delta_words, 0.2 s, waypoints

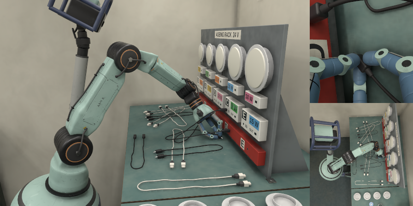R 256 438 944, 50 74 -44, -55 67 49, 8, tips 0 -11 143, 12 4 143, -12 4 144. Base. Camera 1252, -1 29 96, 100 4 0

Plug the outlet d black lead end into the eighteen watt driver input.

R up 3 near 1 tipaway 0 close 8t500508496i484495491m516495491
